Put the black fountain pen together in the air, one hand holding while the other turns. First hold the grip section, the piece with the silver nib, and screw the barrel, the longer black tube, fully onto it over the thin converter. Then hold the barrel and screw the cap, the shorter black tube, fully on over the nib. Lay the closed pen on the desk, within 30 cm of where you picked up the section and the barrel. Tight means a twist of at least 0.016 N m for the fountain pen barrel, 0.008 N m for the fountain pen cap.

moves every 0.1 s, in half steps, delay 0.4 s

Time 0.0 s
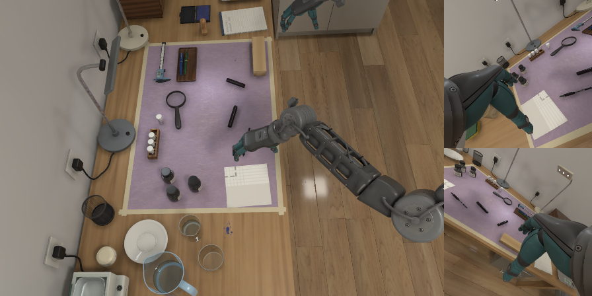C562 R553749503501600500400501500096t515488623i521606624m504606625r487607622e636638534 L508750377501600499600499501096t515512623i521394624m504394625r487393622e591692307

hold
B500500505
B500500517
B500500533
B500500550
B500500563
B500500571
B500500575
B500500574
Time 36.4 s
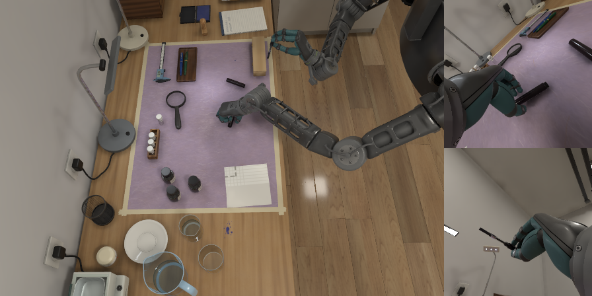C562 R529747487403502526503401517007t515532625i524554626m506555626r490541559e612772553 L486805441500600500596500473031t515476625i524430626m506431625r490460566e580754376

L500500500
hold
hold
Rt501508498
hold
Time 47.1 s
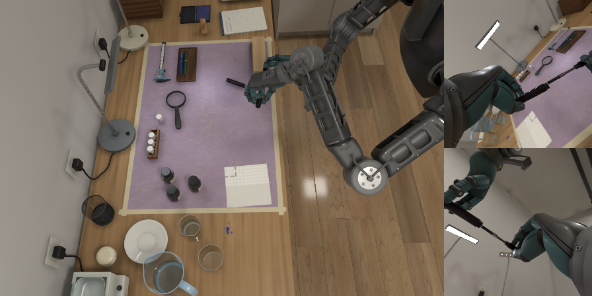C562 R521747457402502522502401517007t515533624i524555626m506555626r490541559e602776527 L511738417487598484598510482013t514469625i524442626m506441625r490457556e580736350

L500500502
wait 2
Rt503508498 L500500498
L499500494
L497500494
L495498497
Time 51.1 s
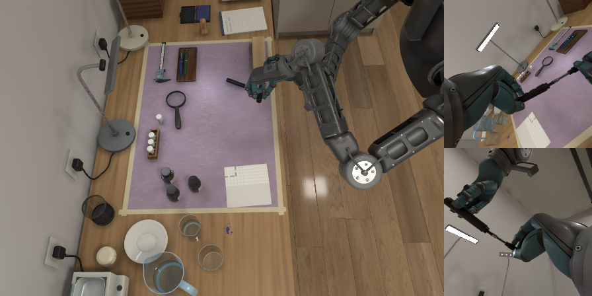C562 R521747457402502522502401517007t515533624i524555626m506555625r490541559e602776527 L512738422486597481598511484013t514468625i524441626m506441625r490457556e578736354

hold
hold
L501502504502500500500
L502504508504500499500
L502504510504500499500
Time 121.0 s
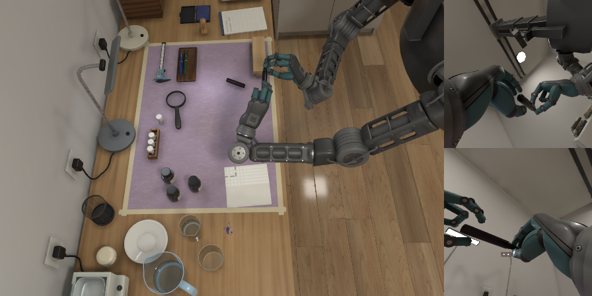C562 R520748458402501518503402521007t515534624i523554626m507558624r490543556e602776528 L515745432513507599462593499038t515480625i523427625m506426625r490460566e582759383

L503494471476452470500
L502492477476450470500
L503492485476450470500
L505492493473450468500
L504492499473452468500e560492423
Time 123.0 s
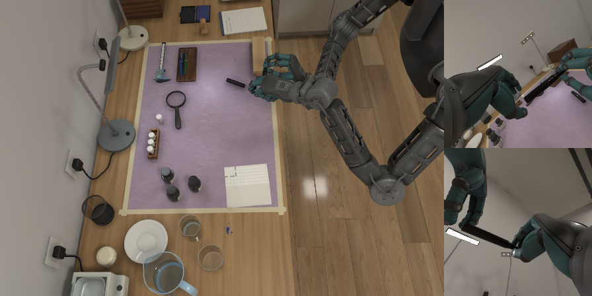C562 R520748458402501518503402521007t515534624i523554626m507558624r490543556e602776528 L514744427460590515586543471044t515483624i523424625m506424625r490460566e601767358

L507502535t500501500m500501500r500500501
L503502518
L501502506
hold
hold
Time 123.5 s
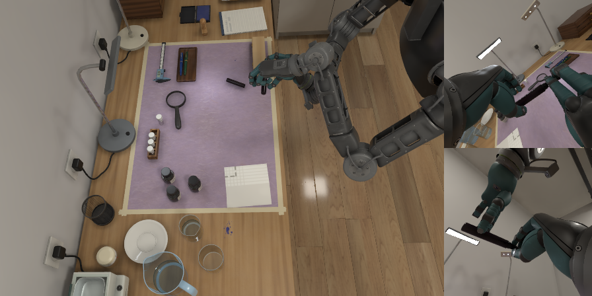C562 R520748458402501518503402521007t515534624i523554626m507558624r490543556e602776528 L516744438470595498594529485036t515477625i523427625m506426625r490460565e588763374

L502504512502498500500t500497500i500501500m500501500
L507508523506496501500t500493498i500504499m500503499r500500498
L510512533508494500500t500495500i500505500m500505500r500500499
L510510531508494498500t500496500
L506506519i500503501m500504501r500500501
L502502508t500501500i500501500m500501500
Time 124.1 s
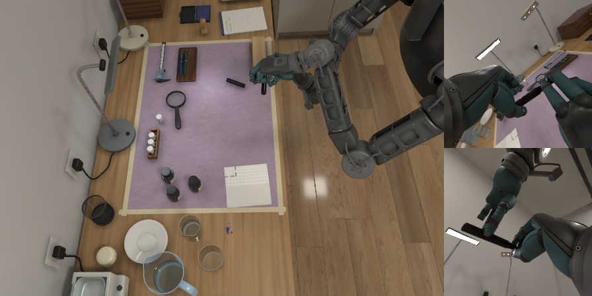C562 R520748458402501518503402521007t515534624i523554626m507558624r490543556e602776528 L516745441470595499595530486034t515477624i523428625m506427625r490460566e588764376

Lt500495499i500504499m500503499r500500499
L500500500t500496500i500506500m500505500r500500501
Li500505500
Lt500498500i500504500m500504500r500500501
Lt499497500i500506500m500505500
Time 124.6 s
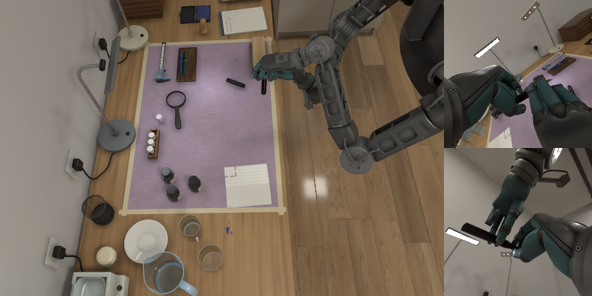C562 R520748458402501518503402521007t515534624i523554626m507558624r490543556e602776528 L518747445471596502595529490023t515472624i523434625m506433625r490460565e589765379

Li500503500m500505500
Lt500502500i500500499m500505500
Lt500498499i500503499m500501499
Lt501491497i499506498m500502498r500500498
Lt501485496i499508498m500504497r500500497
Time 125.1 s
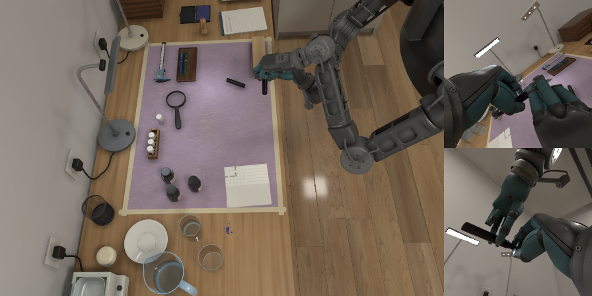C562 R520748458402501518503402521007t515534624i523554626m507558624r490543556e602776528 L518747445471596502595529490015t515469624i524439626m506440626r490460566e589765379

Lt501484496i499508498m500506498r500500497
Lt501486496i499509498m500506498r500500497
Li498509497r500500497
Lr500500497
Lr500500497
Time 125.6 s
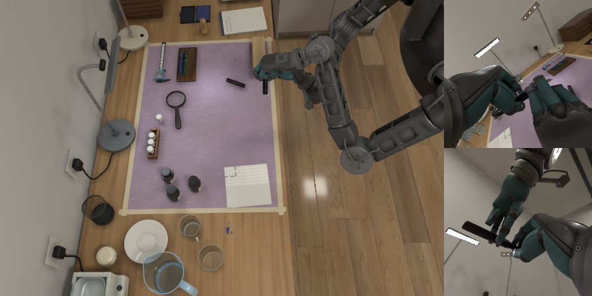C562 R520748458402501518503402521007t515534624i523554626m507558624r490543556e602776528 L518747445471596502595529490013t516468624i524440626m506440625r490460564e589765379

hold
Lm499506497r500499497
Rt502507498i499495498m500498499
Rt500501500i500499500m500499500
Rt500498500i500502500m500502500 Lr500499499
Rt500496500i500504500m500505500
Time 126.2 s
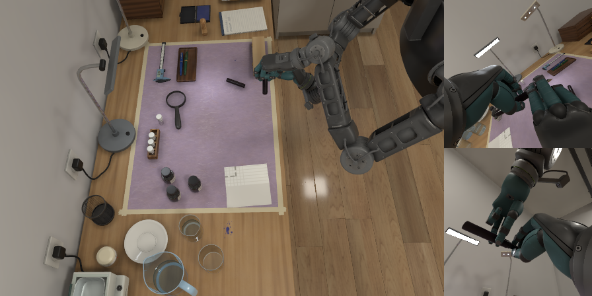C562 R520748458402501518503402521007t515534624i523554626m507558624r490543556e602776528 L518747445471596502595529490012t516468624i524440626m507441625r490459559e589765379

Rt500492500i501514499m500509500r500499502
Rt500492500i500513499m500507501r500499505 Lr500499499
Rt500497500i500508499r500499505
Rr500499506
R506500499t500494500i500506500m500507500r500499505
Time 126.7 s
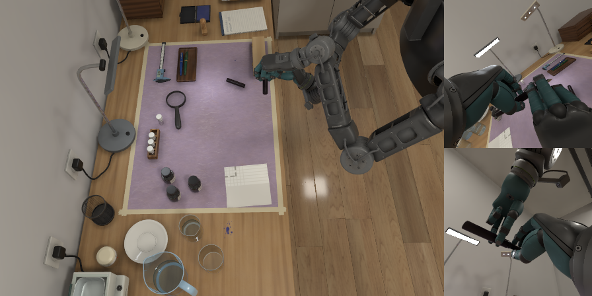C562 R520748458402501518503402521017t515529624i524560626m507563624r490543556e602776528 L518747445471596502595529490012t515468624i523441625m506441625r490458557e589765379

R518500497r500499505
R532500498t500490500i500509500m500510500
R544502504
R542504518i500504500
R530504539
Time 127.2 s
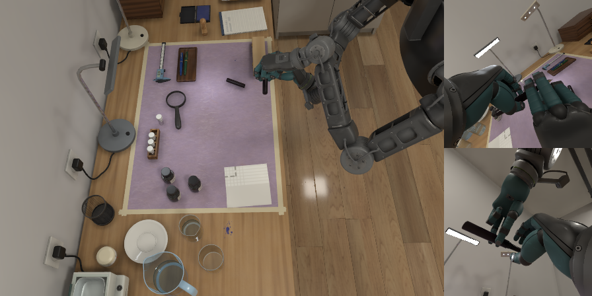C562 R522748458402501518503402521036t515521624i524573625m507572625r490541565e603776528 L518747445471596502595529490012t515468624i523441625m506441625r490457556e589765379

R515506566500498498500
R505510599499494494500
R498514606500484480500e535462626 L500500502502496500500e495494495
R489514590501470463500 L501500504506488501500e493494497
R478514565503460453500 L501500504510482510500
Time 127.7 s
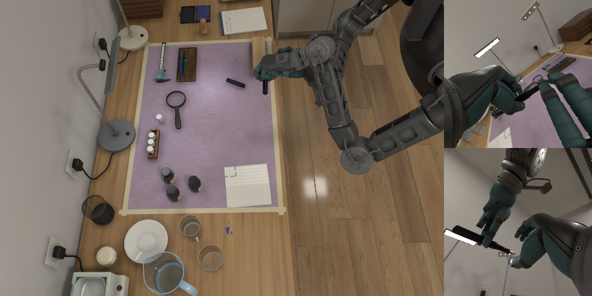C562 R530748464401502517502402521048t515515624i524578625m507578625r490540566e609777537 L518747445471596502595529490012t515468624i523441625m506441625r490457556e589765379

R469516551504456448500 L505502503509482525500
R464518544508456446500 L509506504508484539500
R458522537510458447500 L511506506505484546500
R453524532514458448500e490390573 L509506506503486548500
R448528526516460448500 L507504507503486548500
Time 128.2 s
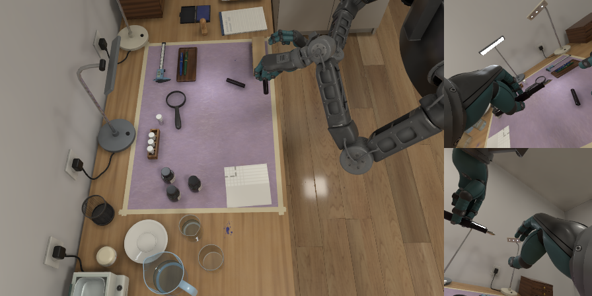C562 R526754484406532492467407515048t515515624i524578625m507578625r490540566e616763568 L518747446463593504593537501012t515468624i523441625m506441625r490457556e590766378

R447528522519462451500 L507506505501488547500e525512481
R450530514518466458500 L505506505500488541500
R453526509517468462500 L505504503499490537500
R456526504517472464500 L503504506501490535500
R458526504520474468500 L505506505500490533500
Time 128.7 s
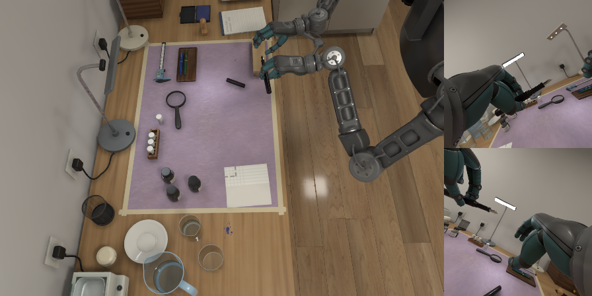C562 R516762491436571470429431486048t515515624i524578625m507578625r490540566e614738585 L519747447429571500570570513012t515468624i523441625m506441625r490457556e598771373

R459528500521474470500 L503506506500490533500
R457528500523474469500 L503504504498488533500e499500506
R457530498524474469500 L503504506498488533500t500486496i499508498m500505498
R455532499528472468500e429478449 L501504504497488535500
R452542493531466470500e426506433 L501508504497486537500
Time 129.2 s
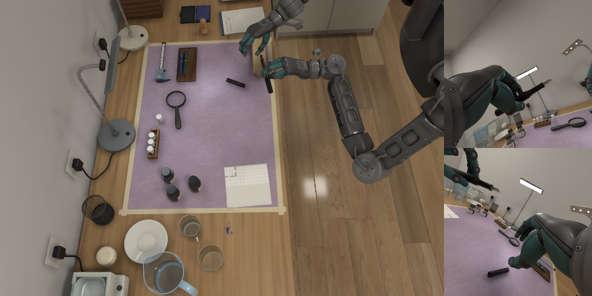C562 R506769493468590472420458458048t515515624i524578625m507578625r490540566e601723583 L519748448412546493545588518012t515468624i523441625m506441625r490457556e601773373

R445556488533458471500 L501508504496484542500
R440574487530448484500 L503506506495486538500
R441590489518440499500 L501504504496490529500
R460592492509452504500 L500504502499494516500
R479574496503472506500 L502502500499498506500
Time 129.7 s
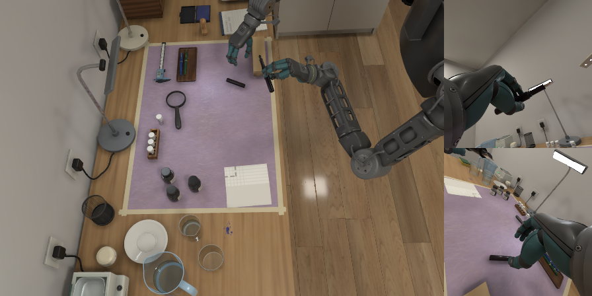C562 R495780493499600491429493430048t515515624i524578625m507578625r490540566e582719569 L520748449403516481512597519012t514468624i524441626m506440625r490457556e600773377

R490542502 Lt503485496
R495518505
hold
hold
R500500502500498500500
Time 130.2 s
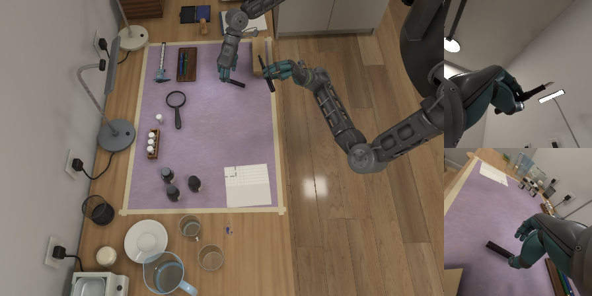C562 R486798491500600500455500411048t515515624i524578625m507578625r490540566e573730551 L520748449403501476497598517012t514468624i524441626m506440625r490457556e599773380

hold
R500500500500500500500
hold
hold
hold
R502504500
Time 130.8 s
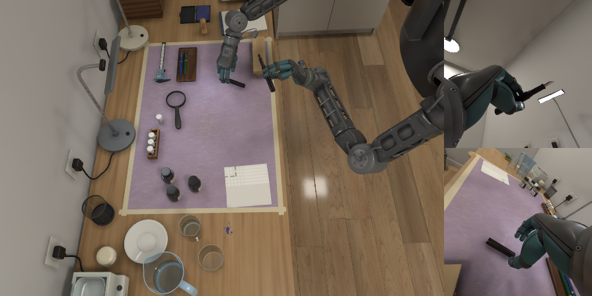C562 R486798491500600500456500410048t515515624i524578625m507578625r490540566e573730551 L520748449403502476498599517012t515468624i524441626m506440625r490457556e599773380

R506508499
R508510500
R508510500
R508510500t500505500i500495500m499496500
R508510498 Lt503485495
R508510498m500496500
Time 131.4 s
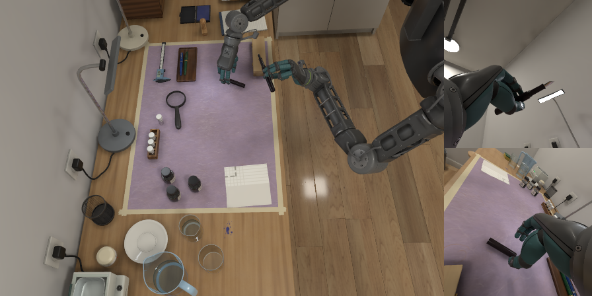C562 R487800491500600500456500410048t515515624i524578625m507578625r490540566e573731551 L520748449403502476498599517012t515468624i524441626m506440625r490457556e599773380

R508510498t500504500i500496500m500496500
R508510498i500496500m500496500
R506510501500502500500t500503500m500496500
R504510501t500500501i500501500m500500501e501496504
R502510500t500505500i500498500m500498500r500500499
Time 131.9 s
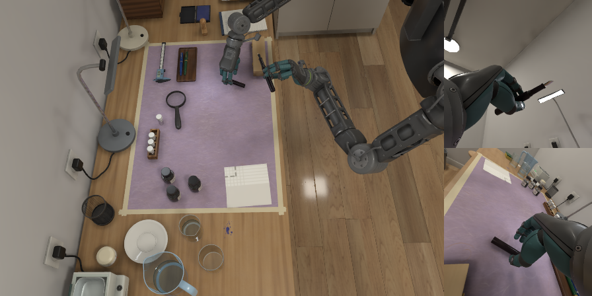C562 R489802491500600500456500410038t515520624i524573625m506573625r490540566e574732552 L520748449403502476498599517012t515468624i524441626m506440625r490457556e599773380

R500510498t500499500i500501500m500501500r500499500
R500512500t500505499i500497500m500497499r500500499
R500512500t499500500i500499500m500499500r500500501
R500512500i500499500m500500501
R500512500t500499500
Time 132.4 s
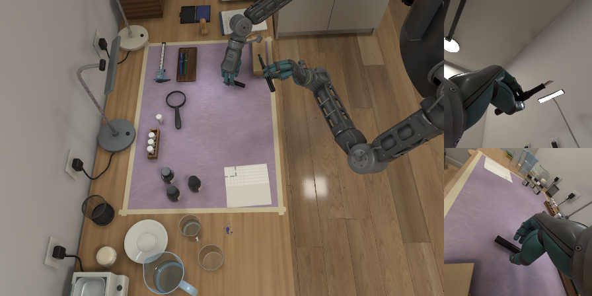C562 R490805491500600500455500411031t515524624i524570625m506570625r490540566e574732553 L520748449403502476498599517012t515468624i524441626m506440625r490457556e599773380

R500510500i500501500m500501500
R500510500
R500512500
R500500500
hold
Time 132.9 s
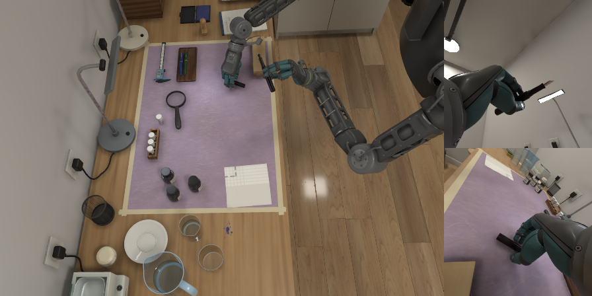C562 R490808491500600500455500411030t515524624i524569625m506570626r490540567e575733552 L520748449403502476498599517012t515468624i524441626m506440625r490457556e599773380

Rt499500501
hold
hold
hold
hold
